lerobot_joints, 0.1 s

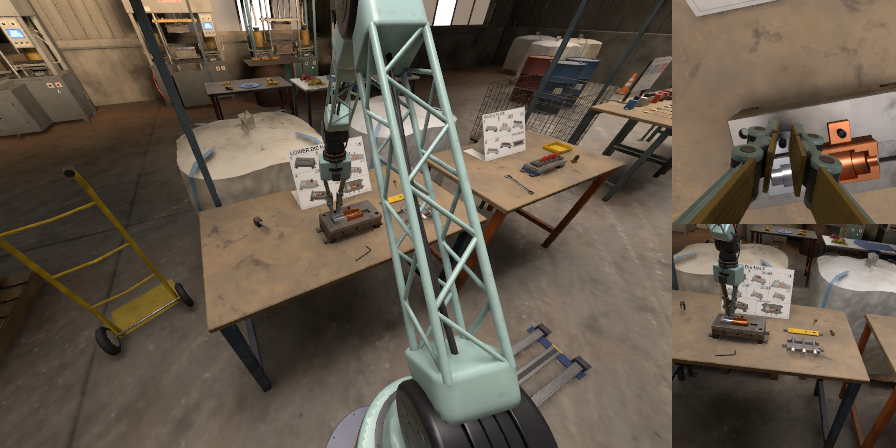R joints 13 45 97 0 38 5, 828 -185 117, 0 0 -100, -31 -95 0, 14. Torso joints 189. Base. Camera 56 174 775, 67 -32 -67, -43 -90 0
{"j1.pos": 13.1, "j2.pos": 44.9, "j3.pos": 96.5, "j4.pos": 0.1, "j5.pos": 38.4, "j6.pos": 4.9, "grip.pos": 8, "t1.pos": 188.7, "forward.pos": 0.0, "left.pos": 0.0, "turn_left.pos": 0.0}

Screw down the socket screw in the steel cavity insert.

{"j1.pos": 12.8, "j2.pos": 44.9, "j3.pos": 96.6, "j4.pos": 0.1, "j5.pos": 38.4, "j6.pos": -16.3, "grip.pos": 8, "t1.pos": 188.7, "forward.pos": 0.0, "left.pos": 0.0, "turn_left.pos": 0.0}
